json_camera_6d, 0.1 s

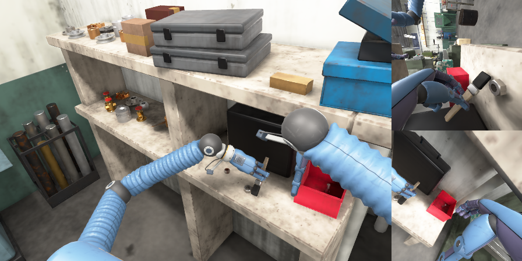R 296 124 701, 10 83 55, 71 -45 55, 116, tips 15 -27 139, 23 111 142, 6 111 142, -11 111 137. L 254 166 1040, 71 34 62, -56 -28 78, 15, tips 16 -27 145, 24 -58 142, 6 -55 142, -9 -36 57. Camera 816, -10 -83 -55
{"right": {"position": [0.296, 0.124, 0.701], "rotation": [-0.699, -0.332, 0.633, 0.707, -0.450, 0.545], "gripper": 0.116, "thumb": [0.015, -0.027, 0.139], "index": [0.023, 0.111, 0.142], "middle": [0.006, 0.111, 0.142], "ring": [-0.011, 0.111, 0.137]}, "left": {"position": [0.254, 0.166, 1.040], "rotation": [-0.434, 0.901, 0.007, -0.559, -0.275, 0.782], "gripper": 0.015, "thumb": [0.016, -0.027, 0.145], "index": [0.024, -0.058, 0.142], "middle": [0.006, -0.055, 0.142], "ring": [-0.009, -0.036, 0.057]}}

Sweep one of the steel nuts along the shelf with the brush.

{"right": {"position": [0.296, 0.124, 0.701], "rotation": [-0.700, -0.332, 0.632, 0.707, -0.451, 0.545], "gripper": 0.116, "thumb": [0.015, -0.027, 0.139], "index": [0.023, 0.111, 0.142], "middle": [0.006, 0.111, 0.142], "ring": [-0.011, 0.111, 0.137]}, "left": {"position": [0.242, 0.159, 1.053], "rotation": [-0.437, 0.899, 0.003, -0.558, -0.274, 0.783], "gripper": 0.001, "thumb": [0.017, -0.048, 0.143], "index": [0.022, -0.047, 0.138], "middle": [0.006, -0.046, 0.137], "ring": [-0.009, -0.036, 0.057]}}
